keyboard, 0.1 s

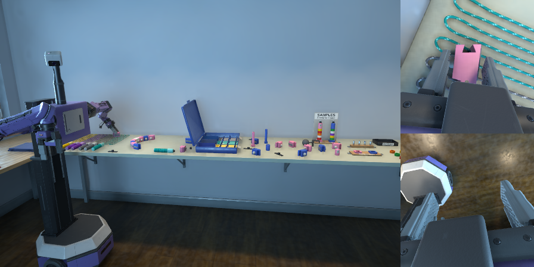R -736 391 1282, 0 100 0, -21 0 -98, 94. L -841 595 2632, 56 83 4, 7 0 -100, 49. Base. Camera 641, -1 23 97, 100 3 0

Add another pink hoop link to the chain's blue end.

L> d1 f1 k1 j5
